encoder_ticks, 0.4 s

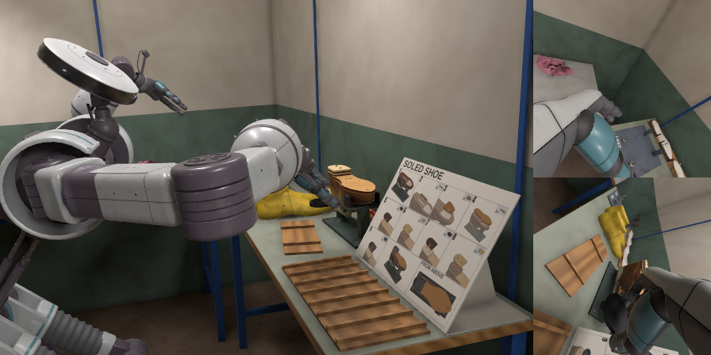R joints 134 53 -93 124 61 -48 -9, 738 -74 171, 65 -12 -75, 18 98 0, 35, tips 21 20 153, 22 95 155, 9 56 78. L joints -30 55 118 127 86 -92 106, 359 663 395, 77 -28 -58, -11 -94 31, 119, tips 21 14 152, 30 -130 154, 6 -130 154. Torso joints 295. Base. Camera 383 -1265 531, 15 96 -23, 98 -17 -6
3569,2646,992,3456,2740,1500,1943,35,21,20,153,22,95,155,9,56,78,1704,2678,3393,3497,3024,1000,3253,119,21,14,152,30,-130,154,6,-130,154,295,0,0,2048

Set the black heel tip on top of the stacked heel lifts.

3582,2502,1016,3415,2615,1284,2209,20,21,33,152,22,84,154,9,56,78,1704,2679,3397,3495,3027,997,3252,119,21,14,152,30,-130,154,6,-130,154,293,0,0,2048
